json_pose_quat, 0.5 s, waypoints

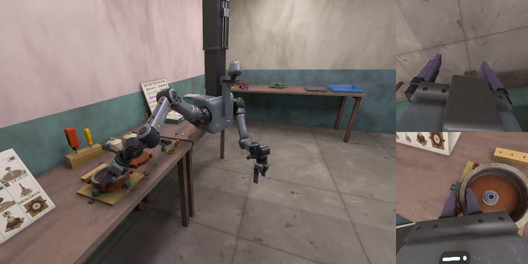R 134 -915 884, -43 -57 -70, -80 60 0, 24. L 458 -75 604, 0 0 -100, 0 -100 0, 94. Base. Camera 904 -1086 1374, -66 65 -38, 71 70 -3
{"right": {"position": [0.134, -0.915, 0.884], "rotation": [0.346, 0.409, -0.826, 0.174], "gripper": 0.024}, "left": {"position": [0.458, -0.075, 0.604], "rotation": [0.000, -1.000, 0.000, 0.000], "gripper": 0.094}, "base": [0.000, 0.000, 0.000]}

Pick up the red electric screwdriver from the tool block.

{"right": {"position": [0.132, -0.915, 0.900], "rotation": [0.346, 0.409, -0.826, 0.173]}, "left": {"position": [0.458, -0.075, 0.605]}}
